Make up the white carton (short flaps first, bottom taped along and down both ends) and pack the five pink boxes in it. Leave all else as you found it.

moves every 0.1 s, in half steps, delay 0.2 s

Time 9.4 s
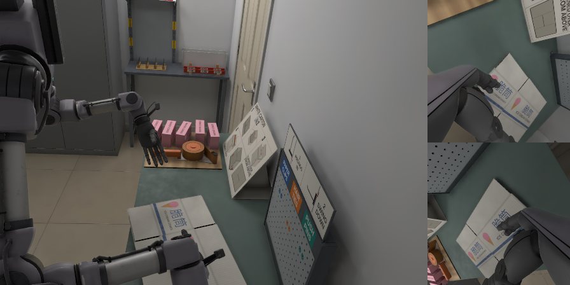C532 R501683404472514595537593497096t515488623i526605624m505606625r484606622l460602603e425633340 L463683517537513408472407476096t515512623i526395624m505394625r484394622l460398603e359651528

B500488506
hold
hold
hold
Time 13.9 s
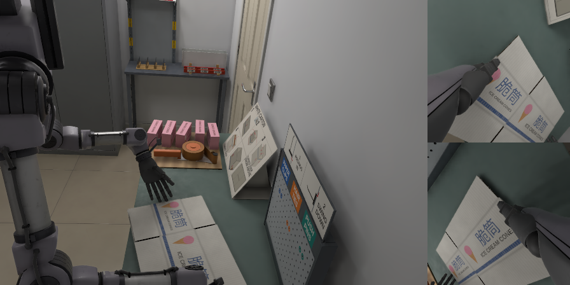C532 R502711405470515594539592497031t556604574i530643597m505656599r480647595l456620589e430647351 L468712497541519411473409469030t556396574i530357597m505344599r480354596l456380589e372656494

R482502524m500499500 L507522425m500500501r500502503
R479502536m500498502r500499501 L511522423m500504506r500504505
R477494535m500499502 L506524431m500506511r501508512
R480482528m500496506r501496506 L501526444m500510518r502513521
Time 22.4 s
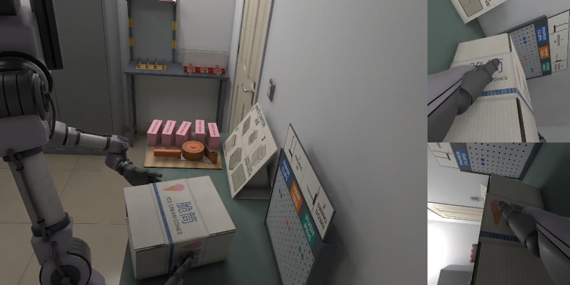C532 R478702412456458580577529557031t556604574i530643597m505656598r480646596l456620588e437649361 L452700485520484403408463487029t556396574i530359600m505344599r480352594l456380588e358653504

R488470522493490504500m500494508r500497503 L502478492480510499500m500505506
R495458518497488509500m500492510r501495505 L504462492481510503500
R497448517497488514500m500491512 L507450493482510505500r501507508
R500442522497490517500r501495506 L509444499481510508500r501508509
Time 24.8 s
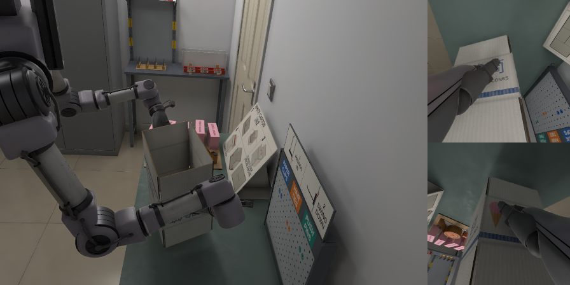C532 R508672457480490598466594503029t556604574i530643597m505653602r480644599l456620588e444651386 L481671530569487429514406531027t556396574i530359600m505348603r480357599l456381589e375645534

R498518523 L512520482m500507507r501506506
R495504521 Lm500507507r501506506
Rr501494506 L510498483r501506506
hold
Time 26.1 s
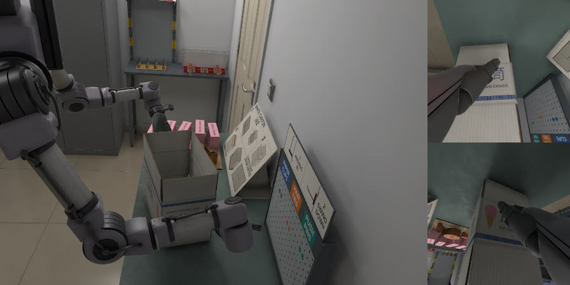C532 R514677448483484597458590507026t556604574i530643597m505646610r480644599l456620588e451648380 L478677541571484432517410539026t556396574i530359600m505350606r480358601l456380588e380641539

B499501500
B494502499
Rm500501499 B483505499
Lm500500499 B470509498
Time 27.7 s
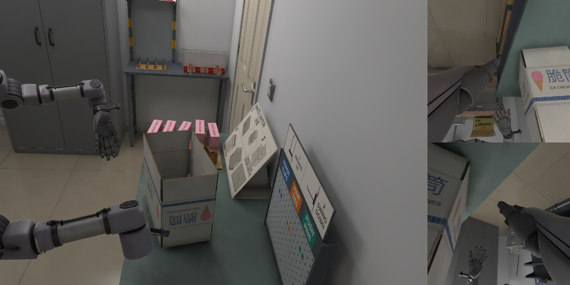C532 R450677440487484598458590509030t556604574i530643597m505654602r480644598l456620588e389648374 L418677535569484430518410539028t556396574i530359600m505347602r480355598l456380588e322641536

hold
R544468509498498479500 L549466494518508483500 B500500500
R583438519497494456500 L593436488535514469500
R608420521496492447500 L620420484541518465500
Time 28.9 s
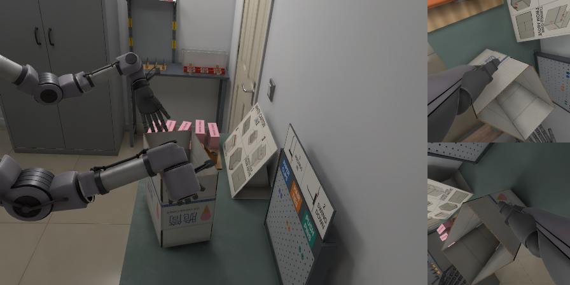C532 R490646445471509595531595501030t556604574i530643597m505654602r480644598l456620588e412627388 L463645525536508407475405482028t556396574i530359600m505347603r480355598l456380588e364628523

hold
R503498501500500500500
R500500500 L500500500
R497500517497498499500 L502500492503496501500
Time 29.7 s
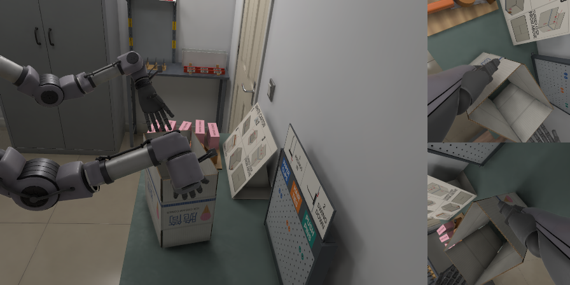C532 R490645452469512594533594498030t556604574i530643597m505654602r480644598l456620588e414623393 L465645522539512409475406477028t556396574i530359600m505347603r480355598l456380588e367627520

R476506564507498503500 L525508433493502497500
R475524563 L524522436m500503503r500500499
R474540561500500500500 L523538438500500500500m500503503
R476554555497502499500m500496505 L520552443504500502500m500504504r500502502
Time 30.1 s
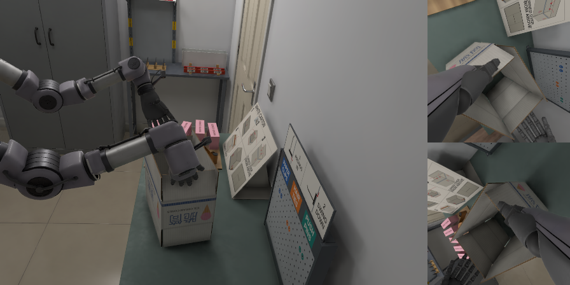C532 R487645464468510594533595502031t556604574i530643597m505657598r480644598l456620588e412624402 L469644510539509408474405480029t556396574i530359600m505345600r480354597l456380588e370629512

R479562543494504499500 L514560452505498504500m500505505
R484570530493504500500m500495507 L508568466505496504500m500501500r500500501
R488578515490504500500m500494507 L502576484509496506500m500498496
R497578502485506496500 L501576497514494507500
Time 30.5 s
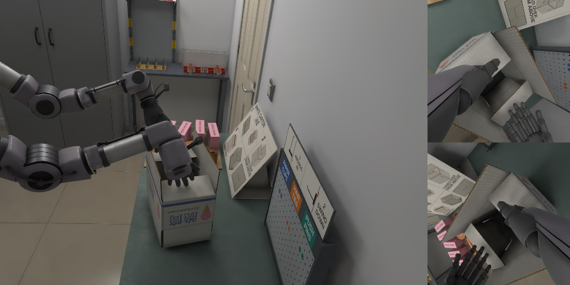C532 R483656476470516594536593495030t556604574i530643597m505655600r480644598l456620588e407625410 L474656499540515409476406474026t556396574i530359600m505351607r480356598l456380588e372629502

R501576494478508493500 L499576503520492508500
R502572492473510492500m500502498r500503497 L497572507527488511500r500499498l500501500
R504566492466512489500m500503497 L498566508533486514500m500496495
R504548492471510489500m500503497 L499548506529490511500m500496494
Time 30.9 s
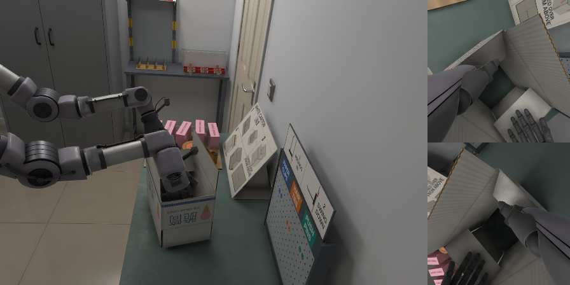C532 R483670476474527593538591484028t556604574i530643597m505650606r480642601l456620588e405626414 L474669498542526413481409464026t556396574i530359600m505350606r480357600l456380588e373630498

R502522496 L498524504m500496494r500496495l499496495
R499488498500502500500r500503496 L498490501500498500500m500497496r499495495
R494444506512498507500m500502498l500499500 L498446494488502496500m500500499r499494493
R497410502520494508500 L498412497482506491500m500501500
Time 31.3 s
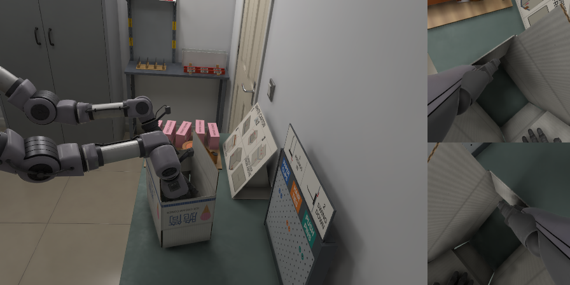C532 R483680476482545588543584466029t556604574i530643597m505653603r480644599l456620588e402626418 L475679499545544422491416447027t556396574i530359600m505349605r480358601l457382590e374629492

R504398492524492508500m500500499r500503496 L497400509478508488500m500496496
R506402477526490509500m500499501r500501498l499504495 L490402521474510491500m500496495
R509404470526490509500r500500499 L487402531474512491500m500496495r500499500
R513404462526490509500r500499502 L484406537476510490500m500497496r500502502
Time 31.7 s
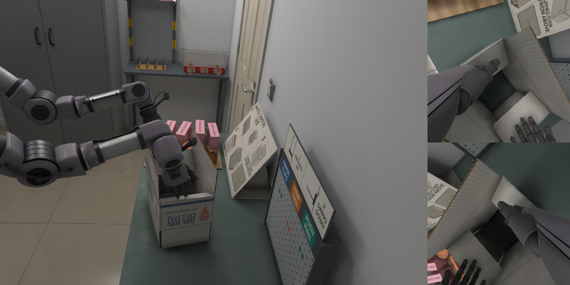C532 R483665476478533592539589477030t556604574i530643597m505654602r480646596l457617591e403627416 L474664499544533417485411457026t556396574i530359600m505352608r480354595l456380588e372630495

R515412454526490509500r500499502 L480412545476510490500r500502503
R515432458519492507500r500498502 L481432540480508492500m500496496
R508464480 L491466523r500501501
Lm500497496
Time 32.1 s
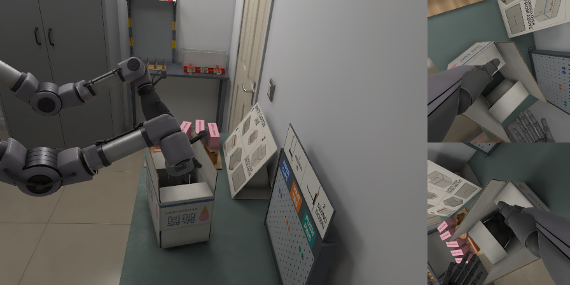C532 R485643467470513594533594497030t556604574i530643597m505653602r480646597l456620589e409625406 L470642508540512409476406477027t556396574i530359600m505350606r480354596l456380588e371629507

L500498500m500498497
Lm500500499
hold
R499492498 L499494498
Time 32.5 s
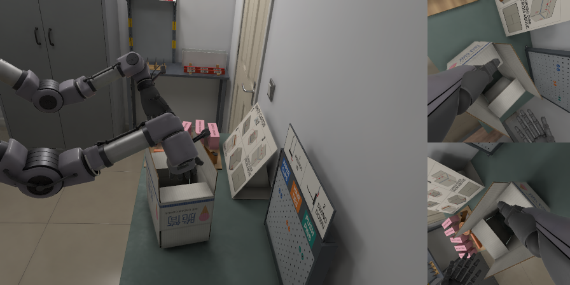C532 R486640465469511594533595500030t556604574i530643597m505653602r480644597l456620589e411624403 L469640509539510408475406479028t556396574i530359600m505346601r480356597l456380588e371628511

R496456498 L497460499
R488424496503500501500 L492430498
R456436489503502501500 L463438499496502498500
R417474477504506502500 L426470494493506497500
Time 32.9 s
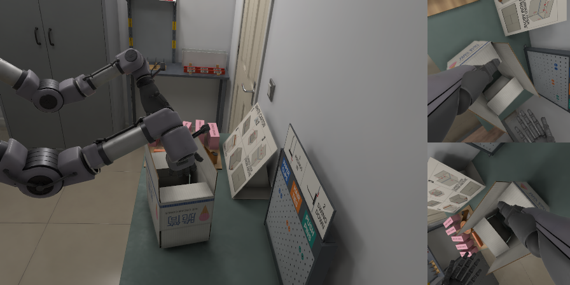C532 R485634465469511594533595500030t556604574i530643597m505653602r480644597l456620588e412623403 L469634509539510408475406479028t556396574i530359600m505347602r480355597l456380588e371628511

R393498473507506503500 L402494491493508497500
R396496474506506501500 L404494490493510497500
R399492472506504501500 L407494491497514499500
R403494474504504502500 L411496493498516501500
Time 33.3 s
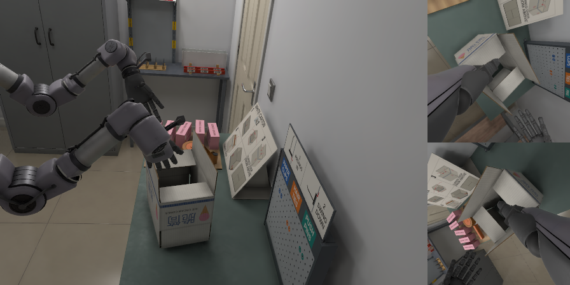C532 R468628461473508596532595501030t556604574i530643597m505653602r480644597l456620588e401635400 L453627507536506407472405483028t556396574i530359600m505347602r480355597l456380588e363634514

R438498484 L443498495
R478500496503500501500
L500498500
hold
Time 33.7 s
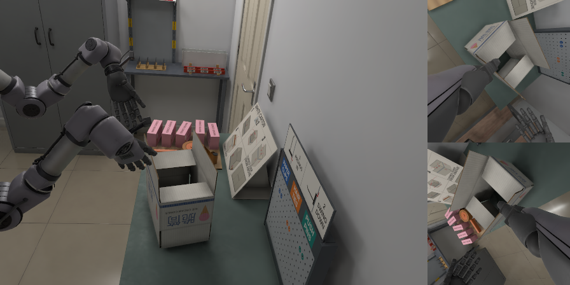C532 R452626456476506597531595502030t556604574i530643597m505653602r480644597l456620588e387645396 L438626506529505405472405486028t556396574i530359600m505347602r480355597l456380588e350640520

L498502501500502500500
hold
B500501499
B500504496
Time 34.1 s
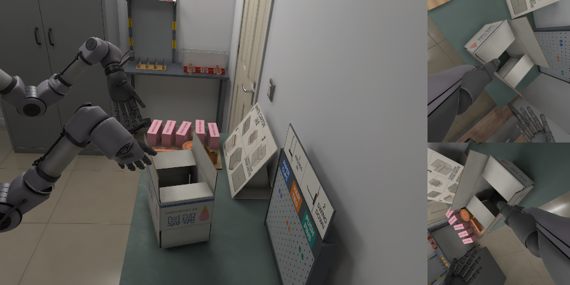C532 R452626456476505597531595502030t556604574i530643597m505653602r480644597l456620588e387645396 L438626506528505404471405487028t556396574i530359600m505347602r480355597l456380588e350640520

B501509491
B501515487
B501521482
B502525477
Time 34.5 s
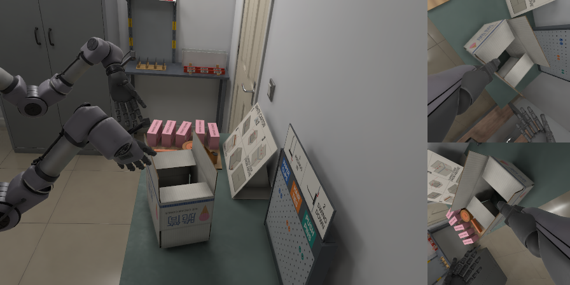C532 R452626456477505597531595502030t556604574i530643597m505653602r480644597l456620588e386645396 L439626506527505404471405487028t556396574i530359600m505347602r480355597l456380588e350640522

B503529473
B503534469
B503539465
B504543461
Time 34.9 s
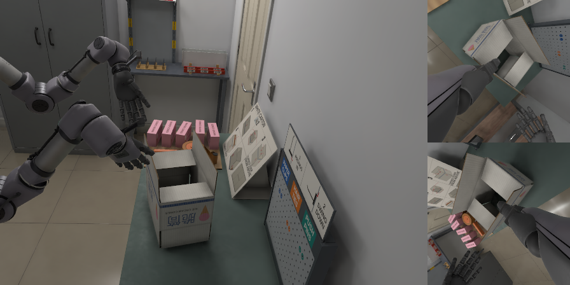C532 R451626458485505599531595500030t556604574i530643597m505653602r480644597l456620588e381645402 L442626509519505402470405490028t556396574i530359600m505347602r480355597l456380588e354640530

B505547457
B506551453
B506555450
B506558447
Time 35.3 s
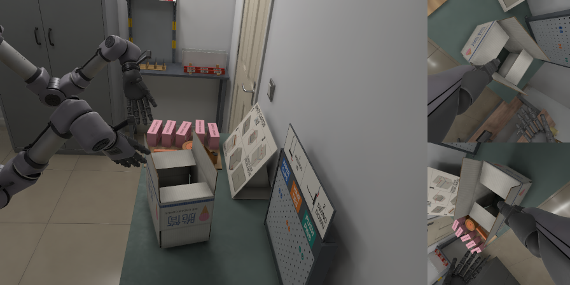C532 R449626460497505600531595496030t556604574i530643597m505653602r480644597l456620588e373645413 L446626512507505400469405493028t556396574i530359600m505347602r480355597l456380588e361640543

B507561444
B507563443
L502498499 B508566439
B508569436
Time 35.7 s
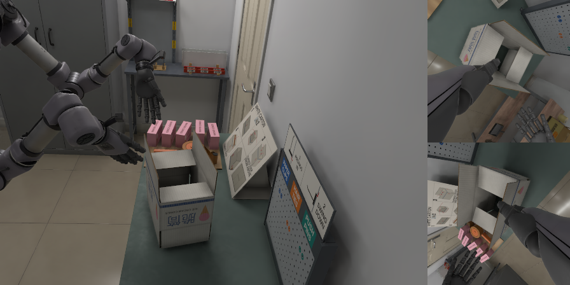C532 R447627465513505599530595491030t556604574i530643597m505653602r480644597l456620588e365645429 L452626516491505401469405498028t556396574i530359600m505347602r480355597l456380588e373640559

B508569436
B509573433
B509573433
B509574432
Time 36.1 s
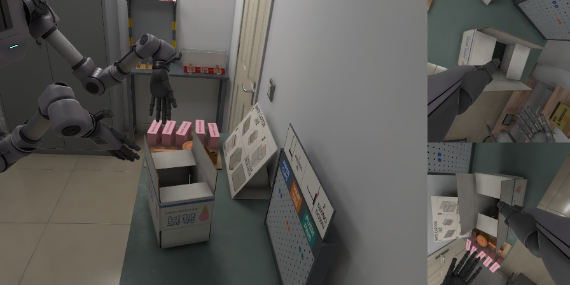C532 R446626469532505595528595485030t556604574i530643597m505653602r480644597l456620588e359645450 L461626518472505404469405504028t556396574i530359600m505347602r480355597l456380588e391640576

B509574433
R500500500 B509575432
B510575431
B510574431
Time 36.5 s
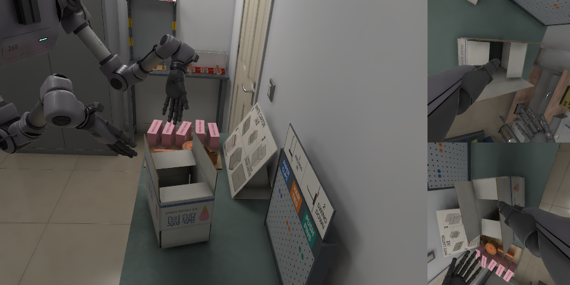C532 R446626475550505586524595480030t556604574i530643597m505653602r480644597l456620588e356645473 L470626520453505412471405511028t556396574i530359600m505347602r480355597l456380588e414640590

B509575431
B509573433
B509572435
B508570436
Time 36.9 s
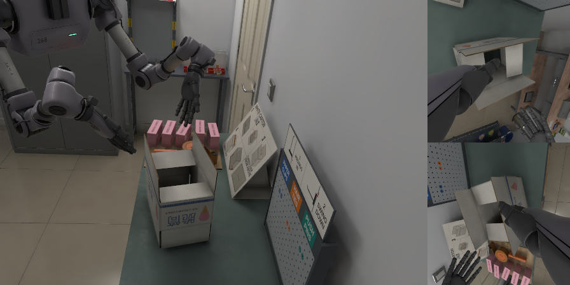C532 R446626480567505574520595475030t556604574i530643597m505653602r480644597l456620588e359645497 L480626519436505423473405516028t556396574i530359600m505347602r480355597l456380588e439640600

B508568437
B508564441
B507562443
B506560446
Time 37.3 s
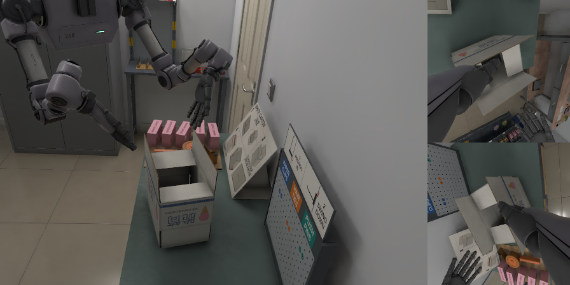C532 R448627484578505562515595473030t556604574i530643597m505653602r480644597l456620588e366645518 L488626517424505435476405520028t556396574i530359600m505347602r480355597l456380588e464640604

B506556449
B506552452
B505548456
B504544460
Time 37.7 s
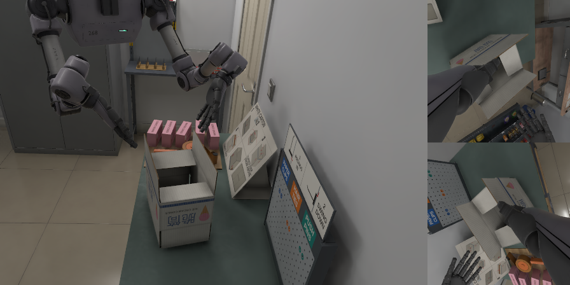C532 R451627488588505547510595470030t556604574i530643597m505653602r480644597l456620588e375645535 L496626514414505450480405524028t556396574i530359600m505347602r480355597l456380588e485640603

B504540464
B503536466
B503531471
B502526476
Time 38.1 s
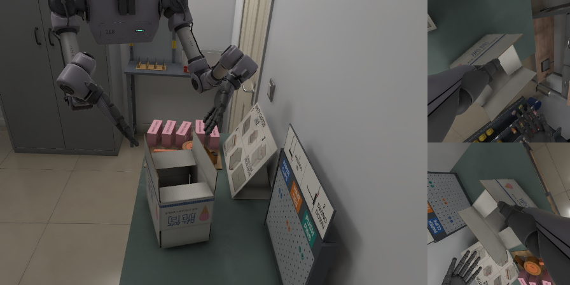C532 R453626491593505536506595469030t556604574i530643597m505653602r480644597l456620588e383645547 L500626510408505460483405527028t556396574i530359600m505347602r480355597l456380588e501640600

B502522480
B501517485
B501511490
B500507494
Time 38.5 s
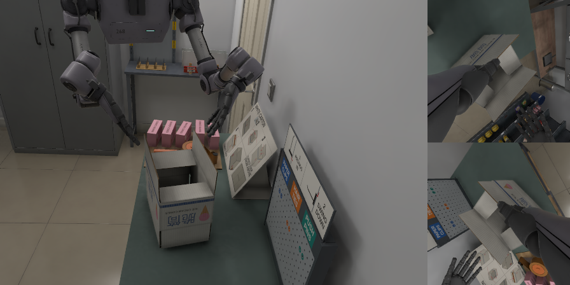C532 R454626492595505530504595469030t556604574i530643597m505653602r480644597l456620588e389645553 L502626508406505466485405528028t556396574i530359600m505347602r480355597l456380588e511640598

hold
hold
hold
hold
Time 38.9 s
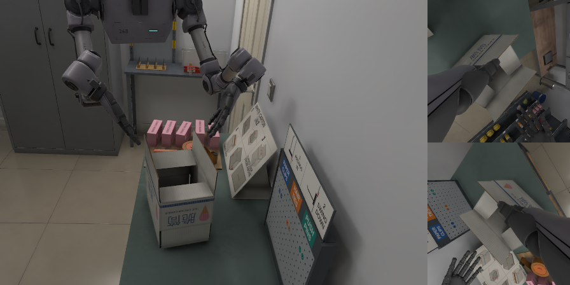C532 R454626492596505528504595469030t556604574i530643597m505653602r480644597l456620588e391645555 L503626508405505468486405528028t556396574i530359600m505347602r480355597l456380588e514640597

hold
R503534476500498500500 L519534485500498500500
R506566455 L533566470
R511576463500498500500 L520576472500498500500
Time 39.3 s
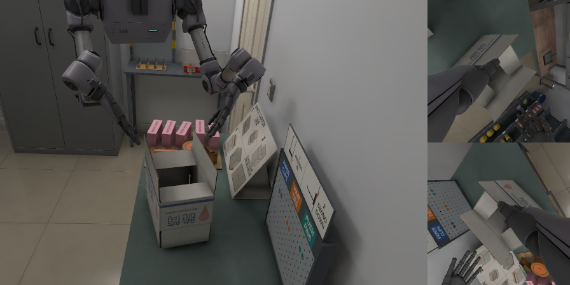C532 R454626492596505528504595469030t556604574i530643597m505653602r480644597l456620588e391645555 L503626508405505468486405528028t556396574i530359600m505347602r480355597l456380588e514640597

R518566488 L496566483
R531546506500500500500 L471546489500498500500
R546522515501500497500 L454522483499500503500
R557512517502498492500 L444512478498502508500
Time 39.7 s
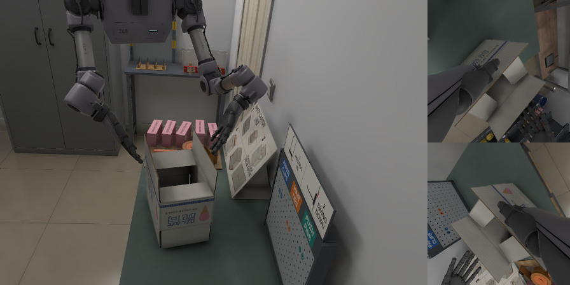C532 R457641486595505530505595469030t556604574i530643597m505653602r480644597l456620588e391645555 L507640503406505467486405528028t556396574i530359600m505347602r480355597l456380588e511641596

R559514520504496488500 L443514480496504512500
R551528519505496487500m500500499 L448528484495504513500m500501502
R542546515506494484500 L455544487494506516500m500501502
R528556513508494483500m500499501 L468554492495506518500m500501502
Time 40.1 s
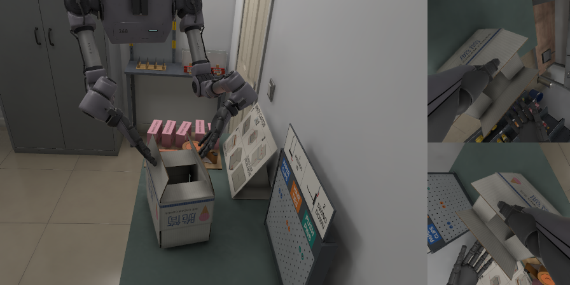C532 R468645489595500532510595470031t556604574i530643597m505655600r480644597l456620588e399645559 L495644499405499469491405530029t556396574i530359600m505345600r480355597l456380588e502642594

R517554508507496486500m500498502 L481554496497504517500
R509536506505498489500 L490536500496502512500m500501501
R501510504m500500501 L495510503m500500499
R488474501501502502500m500500501 L506474506503498498500m500499499r500499500
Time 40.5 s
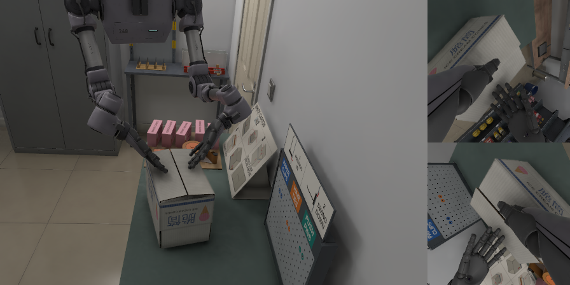C532 R474654491594491534519594473029t556604574i530643597m505652604r480644598l456620588e400646561 L490654497405491471499406533027t556396574i530359600m505348604r480356598l456380588e499644594

R481442496498504511500m500501499r500502499 L516444509506496491500m500498498r500499499
R471432493497504514500m500504495 L527432511505496487500m500497496r500499499
R467426491497504514500 L535428513505496487500m500498498r500499498
R464428486496504512500m500502498 L538426513504496488500m500499499r500498497
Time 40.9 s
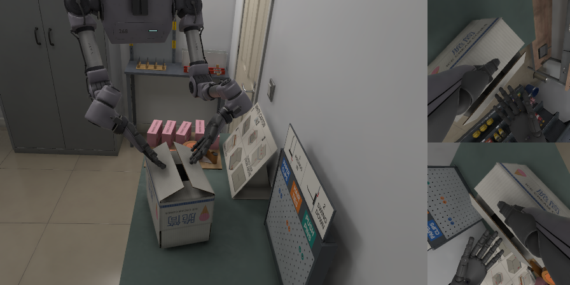C532 R471647490595496532514595472028t556604574i530643597m505651605r480645597l456620588e401646561 L492647498405495469495405531028t556396574i530359599m505348604r480356599l456380588e499644594

R465436487495504511500r500500499 L537436511503496491500
R476460492497502507500 L522462507501498494500
Rr500499500 L507486503
Lr500497497
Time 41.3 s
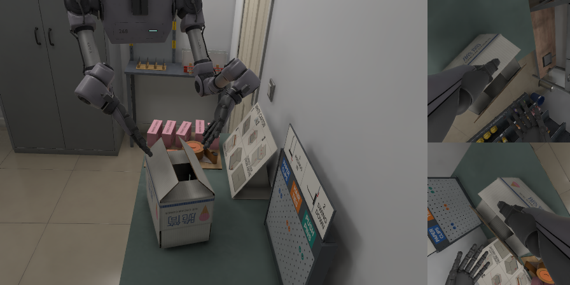C532 R464633488596505529504595468030t556604574i530643597m505654602r480645597l456620588e400643556 L500633500406505466485405528028t556396574i530358599m505346602r480358601l456380588e505641592

Rr500500501
Lr500497496 B500500501
Lr500498497l500501500 B496498507
Lr500500499 B490495519
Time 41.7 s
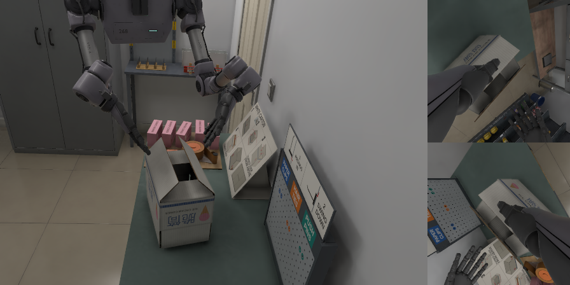C532 R463633488595506529504595469030t556604574i530643597m505654602r480645597l456620588e400643555 L500632500406505466485405528028t556396574i530358599m505346602r480355598l456380588e506640592

Rr500500499 L499502503 B483492533
Lr500501501l499496495 B478489546
Rr500500499 B472486557
B468484565
